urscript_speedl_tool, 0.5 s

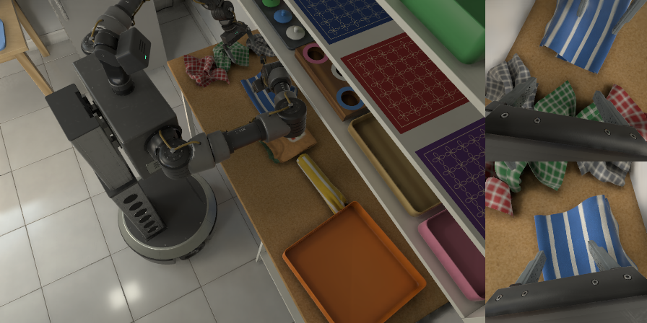R 120 1269 990, -8 87 48, 88 -16 44, 82. L 35 1236 1149, 44 87 -24, -75 20 -63, 110. Base. Camera 2175, 2 90 44, 100 -2 0

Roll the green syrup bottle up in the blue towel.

speedl(in_tool([-0.006, 0.081, 0.020, -0.40, -0.28, -0.19]), a=5) # right
rq_move(15) # right
speedl(in_tool([0.000, 0.000, 0.000, 0.00, 0.00, 0.00]), a=5) # left
rq_move(1) # left
set_base([0.000, 0.000, 0.000])
